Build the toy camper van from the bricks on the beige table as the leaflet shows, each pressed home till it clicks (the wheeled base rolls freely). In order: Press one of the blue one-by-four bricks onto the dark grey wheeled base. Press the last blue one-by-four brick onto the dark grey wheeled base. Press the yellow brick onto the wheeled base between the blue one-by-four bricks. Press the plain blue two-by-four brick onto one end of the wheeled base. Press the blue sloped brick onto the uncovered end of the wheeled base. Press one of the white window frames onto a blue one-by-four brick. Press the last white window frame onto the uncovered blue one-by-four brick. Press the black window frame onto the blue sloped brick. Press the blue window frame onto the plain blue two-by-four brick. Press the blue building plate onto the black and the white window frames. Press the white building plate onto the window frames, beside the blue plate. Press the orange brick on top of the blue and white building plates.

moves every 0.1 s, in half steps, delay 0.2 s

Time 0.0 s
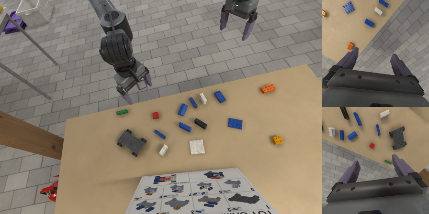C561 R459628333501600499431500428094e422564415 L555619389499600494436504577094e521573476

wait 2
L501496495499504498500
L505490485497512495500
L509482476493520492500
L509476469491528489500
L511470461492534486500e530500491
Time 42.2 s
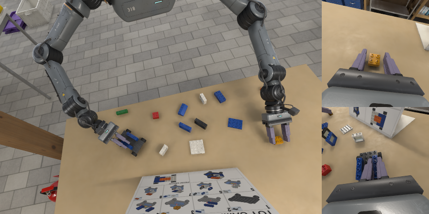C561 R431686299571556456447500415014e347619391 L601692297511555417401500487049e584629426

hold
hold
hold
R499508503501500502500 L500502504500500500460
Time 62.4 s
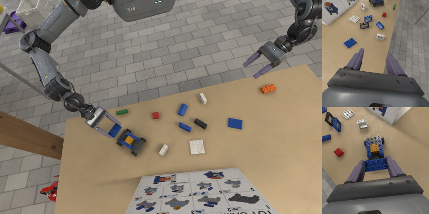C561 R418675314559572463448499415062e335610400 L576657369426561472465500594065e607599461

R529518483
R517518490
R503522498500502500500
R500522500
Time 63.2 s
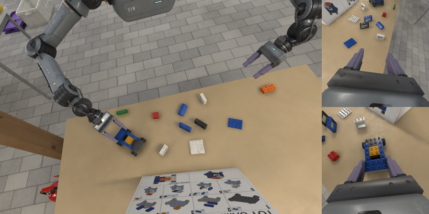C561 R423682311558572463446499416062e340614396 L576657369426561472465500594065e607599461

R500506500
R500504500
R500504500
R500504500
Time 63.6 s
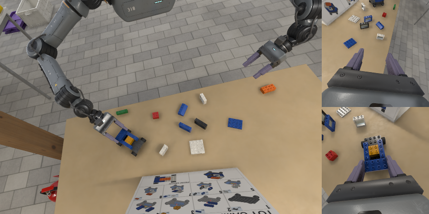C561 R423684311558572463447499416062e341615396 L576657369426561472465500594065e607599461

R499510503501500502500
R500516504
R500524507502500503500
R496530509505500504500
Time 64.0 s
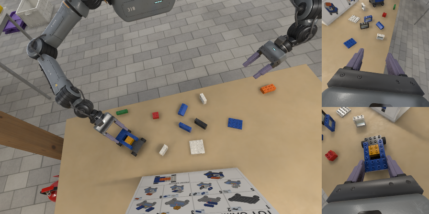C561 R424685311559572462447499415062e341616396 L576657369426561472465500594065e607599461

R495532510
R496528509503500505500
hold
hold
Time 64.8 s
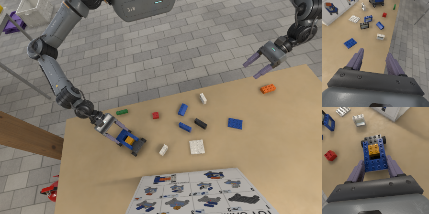C561 R424686310559572463447500415062e341616396 L576657368426561472465500594065e607599461

R500500500
hold
hold
hold
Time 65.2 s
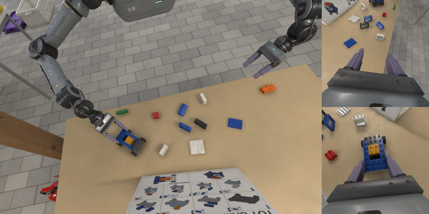C561 R423686311559572463447500415062e341616396 L576657369426561472465500594065e607599461

R500498500
R500496500
R499480498
R503460501
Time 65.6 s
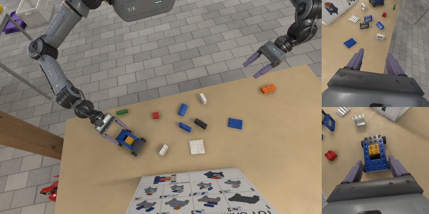C561 R424685311559572463447500415075e341616396 L576657369426561472465500594065e607599461

R514444508e490474499
R532440518499498498503
R557454533498496497500
R579476546497496495504
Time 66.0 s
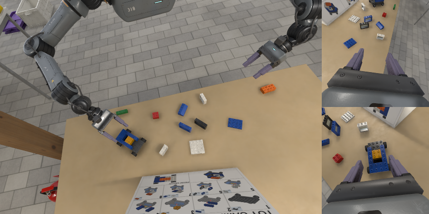C561 R426676312559572463447499415075e340613396 L576657369426561472465500594065e607599461

R590492553498496492500
R590500553498496492506
R589504551496496493500
R588510550497496495500
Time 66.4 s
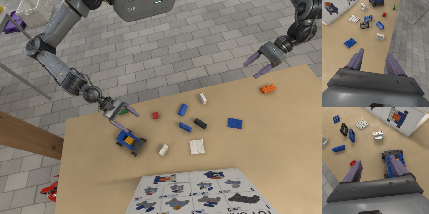C561 R443671322563568463449500414081e341613395 L576657369426561472465500594065e607599461

R591512550497496495500
R591514550496496493500
R588516550498496492500
R588522550499494494500
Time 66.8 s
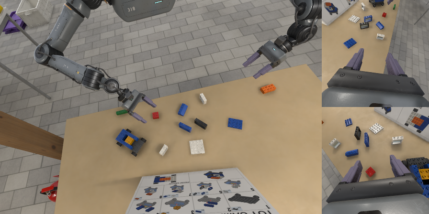C561 R461673332566565463451500413081e348620392 L576657369426561472465500594065e607599461

R588524545496494493500e552538485
R586526542496496493500
R574524535497498495500
R560524527498498497500
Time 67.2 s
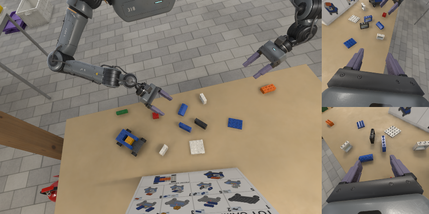C561 R483678343572560464455500411081e358629388 L576657369426561472465500594065e607599461

R540522513498498497500
R524516504
R510508501
hold
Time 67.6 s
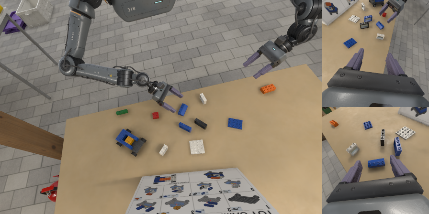C561 R494682348574558465457500410081e368636388 L576657369426561472465500594065e607599461

hold
R505500497
R515504491
R525526487
R529546487
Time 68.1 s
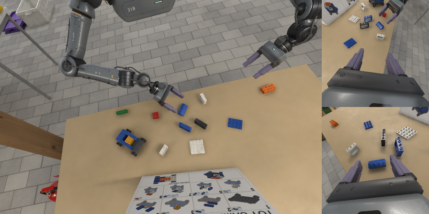C561 R496683348574557464457500410081e369637387 L576657369426561472465500594065e607599461

R523544491
R511528496
R504516495
R501510497
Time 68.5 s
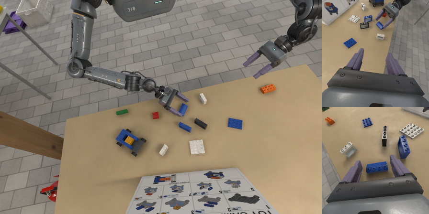C561 R502691346574558465457500410081e376641387 L576657369426561472465500594065e607599461

hold
hold
hold
hold
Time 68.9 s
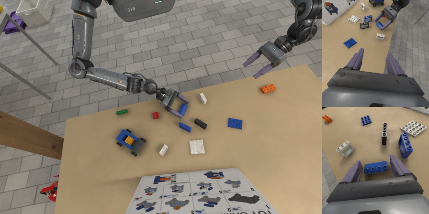C561 R502694345574557464457500410081e377642387 L576657369426561472465500594065e607599461

R500500500500498500460 L486492497
R500500500500498500460 L471484494
R499500498500500500460 L450496490
L432512487
R498500501500500500460 L419526486500502500500
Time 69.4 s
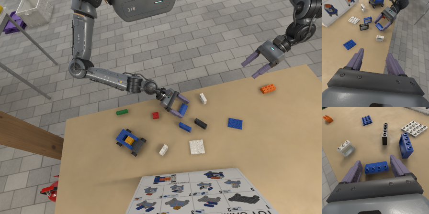C561 R502694345574557465457500410080e377641387 L573655368426561472465500594065e607599461

R500500500500500500490 L415536486
R500500500500500500490 L417542487
R500496500500500500490 L420544487
R496480498 L423550488
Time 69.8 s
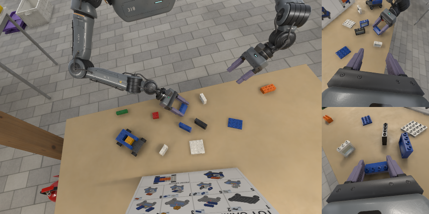C561 R502694345574557465457500410062e377641387 L556660365426562473466500594065e607602459

R489462493 L427554488
R469448479500502500500 L439550488
R450444467500504500500 L454544490
R432450457500504500500 L474534495
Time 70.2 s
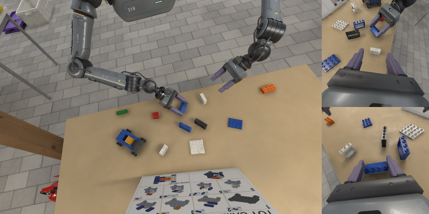C561 R501689344574557465457500410062e375640386 L539671362426562473466500594065e604610454

R421458450500504500500 L488524500
R415466444500504500500 L497512499
R414472442500504500500
R413478440500504500500 L500500500
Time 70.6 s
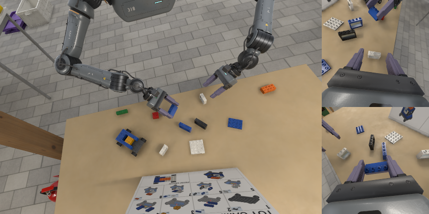C561 R489679337573557463455500411062e364632386 L532678361426562473466500594065e602615450

R412482443500504500500
R411488441500504500500
R410492440500504500500
R412496439500506500500
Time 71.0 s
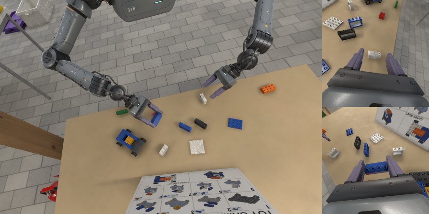C561 R467673322572557460452500413062e353624389 L532679361426562473466500594065e602615450

R416500438
R430504446500504500500
R445508456
R465514469
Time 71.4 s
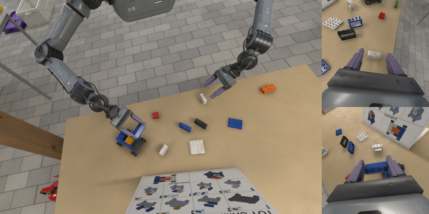C561 R448672309570557458449500414062e347619392 L531679361426562473466500594065e602615450

R481514481500502500500
R494510490
R500508496
hold
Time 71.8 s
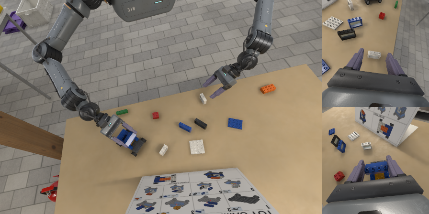C561 R439674301570557457447500415062e347619391 L531679361426562473466500594065e602615450

hold
hold
R519508489 L492500498
R536516478 L483504494
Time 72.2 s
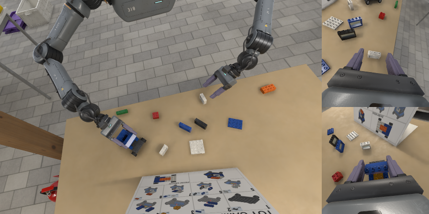C561 R439675301570557457447500415062e348619391 L532679361426562473466500594065e602615450

R534516479 L476524487
R518516487499500503500 L471546487
R504520495 L473544493
R500522500500500500500 L485530498
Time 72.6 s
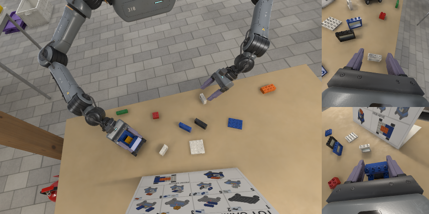C561 R445678297570557457447500415062e353621388 L528683359426562473466500594065e600617448

R501520502 L498516497
R501516502 L502510499
R498512501
R498508501 L498502501
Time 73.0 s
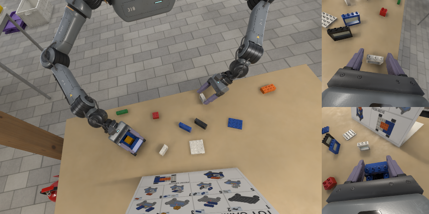C561 R445682297569558457447500415062e355623387 L524689358426562473466500594065e598621445

R500506500
R500504500
R500504500
R498504501
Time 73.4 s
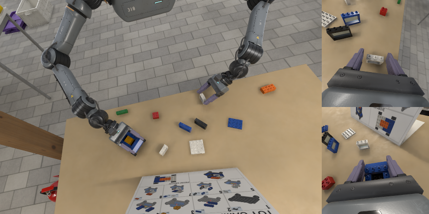C561 R445684297569558457447500415062e355624387 L524690358426562473466500594065e598622445

R499512503501500502500
R499520505502500503500
R497528507
R495536510503500505500
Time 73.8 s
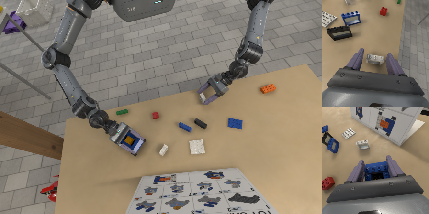C561 R445685297570557457447500415062e356624387 L524689358426562473466500594065e598622445

R493538511
hold
hold
hold
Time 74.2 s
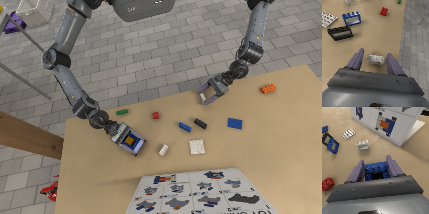C561 R446685296570557457447500415062e356624387 L525689358426562473466500594065e598622445

hold
L500500507
L499500510
hold
hold
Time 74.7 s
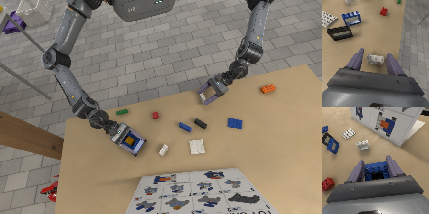C561 R446685297570557457447500415062e356624387 L524689358426562473466500594065e598622446

hold
R495520508502500503500
R498504501501500502500
R502496499
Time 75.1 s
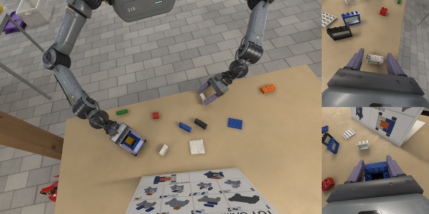C561 R446685297570557457447500415062e356624387 L524689358426562473466500594065e598622446

R502492499
R501492497
hold
L500502500
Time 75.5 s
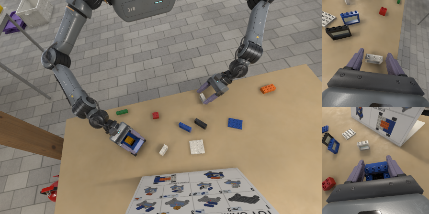C561 R446684297569558457447500415062e356624387 L524689359426562473466500594065e598622446

R500500500
hold
hold
R497502502499502498500
R495504503
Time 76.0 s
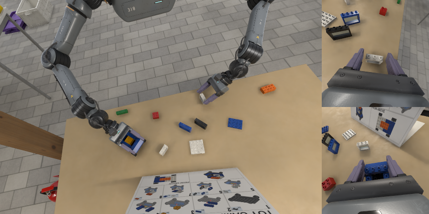C561 R446683296569558457447500415062e356623386 L524689359426562473466500594065e598622446

hold
R500504500
R500504500
R501504502
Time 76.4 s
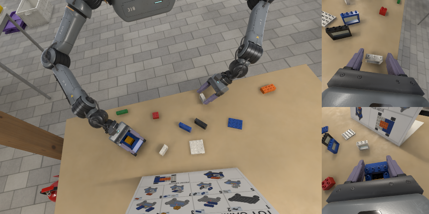C561 R445684297569557456447500415062e355624387 L524690359426562473466500594065e598622446

R498504501
R498506501
R499512503501500502500
R499522505500500504500
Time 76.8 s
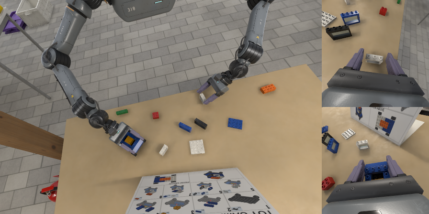C561 R445685297569557456447500415062e355624387 L524690359426562473466500594065e598622446

R498532508501500506500
R495540510
hold
R494538513501500506500
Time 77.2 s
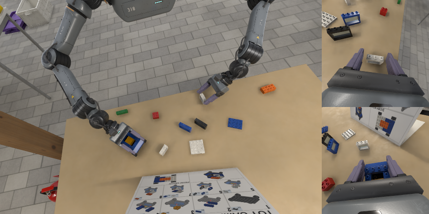C561 R446685296569557456447501415062e356624387 L524689358426562473466500594065e598622446

hold
hold
hold
hold
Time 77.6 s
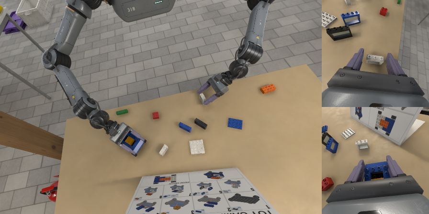C561 R445686297570557456447500415062e356625387 L524690358426562473466500594065e598622446

R497516507502500503500 L499500505500502500460
R498504501501500502513 L500500504500502500460
R500500500500500500500 L500502504500500500460
L501500502
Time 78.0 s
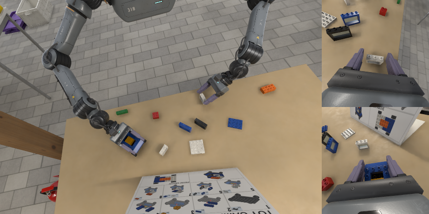C561 R445686297570557456447500415062e356625387 L524689359426562474467500594065e598622446

L500500500500500500460
L500500500500500500490
L500500500500500500490
R499500498 L500500500500500500490
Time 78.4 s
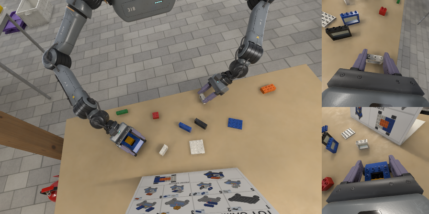C561 R445686297570557456447500415075e356625387 L524690359426562473467500594047e598622446

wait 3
R500498500 L500498500
R500482500 L496480498500498500500
R499464498501500502497 L491460496500496500500
R493446497502500503500 L473444486500492500500
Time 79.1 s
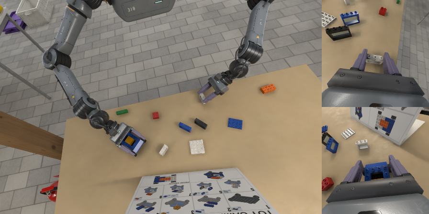C561 R445685297570557456447500415075e356624387 L524689359426562473467500594046e598622446

R488432496502500503500 L452438475500486500500e500490488
R475424489503502505493 L431442467500482500500
R463424485504502507500 L416452462500482500500
R451430480504500507500 L409462457500482500500
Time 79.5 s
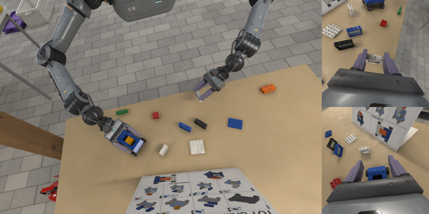C561 R443672296568559457446500416066e353619387 L517676355429562467459500591046e599619445

R442442477504500507500 L406470456498480501500
R441462475505502504500 L406476456498480501500
R450480479504502502500 L406482456500480500500
R463496485502500503500 L406484456500480500500
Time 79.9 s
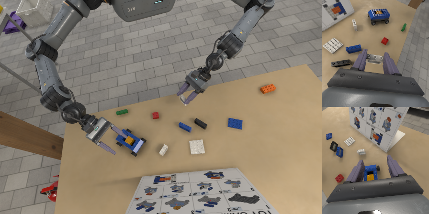C561 R432658291564564457445500416065e350610385 L496669346434561457446500584046e592624434

R478504490 L405488454500480500500
R491504496 L404494457500482500500
R497502499 L406494456500482500500
L405498454500480500500
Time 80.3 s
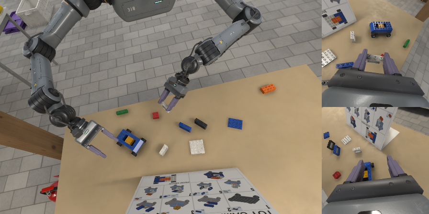C561 R425657288563565458445500417065e349607385 L475666336441562448434500575046e578630419

L405502454500480500500
L405504454498480501500
L410508456499482498500
L424512462499484498500
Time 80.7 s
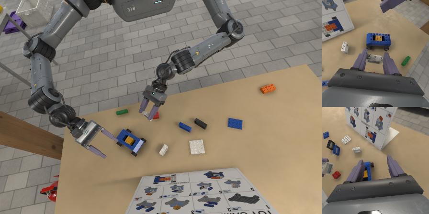C561 R425657288563565458445500417065e349607385 L454665325449562440424500565046e558633406

L441514468500486500500
L463514478500490500500
L479512485
L490510492498498501500
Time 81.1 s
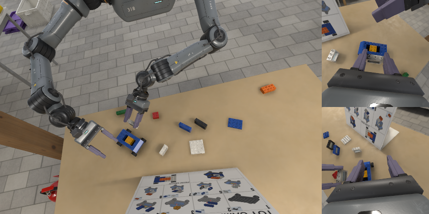C561 R425657288563565458445500417065e349607385 L438668317457562434417500555046e539633399

L495508496
hold
hold
hold
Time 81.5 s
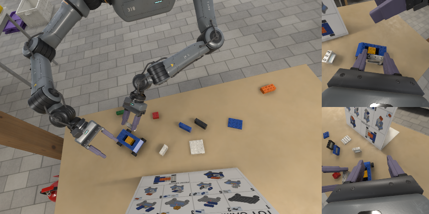C561 R425657288563565458445500417065e349607385 L436670316458561433416500554046e535633399

hold
hold
L501500497
hold
L501498497
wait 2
